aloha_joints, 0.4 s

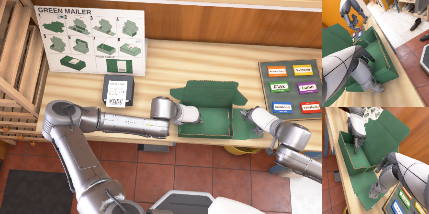R joints 18 56 -53 132 23 -52 34, 483 -167 86, 9 7 -99, 74 66 12, 24, tips 15 21 123, 17 76 124, 7 47 78, -11 43 70. L joints 56 50 -94 116 42 -30 12, 492 64 18, 7 1 -100, -15 99 0, 58, tips 10 0 134, 16 -102 136, 7 -47 80, -11 -43 71. Torso joints 816. Base. Camera 128 144 1246, 33 3 -94, 7 -100 -1
[0.973, 0.865, -1.645, 2.017, 0.741, -0.521, 0.216, 0.56, 0.010, 0.000, 0.134, 0.016, -0.102, 0.136, 0.007, -0.047, 0.080, -0.011, -0.043, 0.071, 0.311, 0.984, -0.924, 2.302, 0.394, -0.901, 0.593, 0.23, 0.015, 0.021, 0.123, 0.017, 0.076, 0.124, 0.007, 0.047, 0.078, -0.011, 0.043, 0.070, 0.816, 0.000, 0.000, 0.000]

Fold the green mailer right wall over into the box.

[0.977, 0.849, -1.655, 2.002, 0.740, -0.564, 0.228, 0.42, 0.010, -0.001, 0.134, 0.016, -0.090, 0.137, 0.007, -0.047, 0.080, -0.011, -0.043, 0.071, 0.322, 1.023, -0.922, 2.287, 0.453, -0.827, 0.545, 0.18, 0.015, 0.025, 0.122, 0.017, 0.076, 0.124, 0.007, 0.048, 0.080, -0.012, 0.044, 0.071, 0.816, 0.000, 0.000, 0.000]
